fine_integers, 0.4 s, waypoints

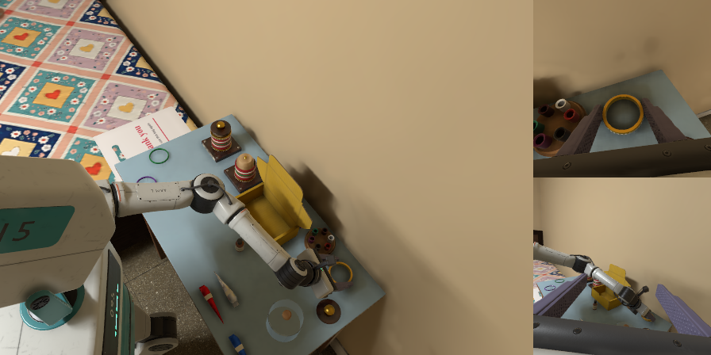R 394 -165 1126, 36 93 -7, 93 -36 0, 128. L 718 115 784, 72 17 -68, 23 -97 0, 74. Base. Camera 346 -260 1871, 16 56 -81, 98 -18 7
39413,-16515,112626,-15376,-10520,-14334,12800,71820,11457,78366,-27726,-3215,-12196,7406,0,0,0

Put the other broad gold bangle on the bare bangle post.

39385,-16517,112643,-15374,-10521,-14336,12800,67332,10240,83355,-28196,-1842,-12407,7204,1,-1,0
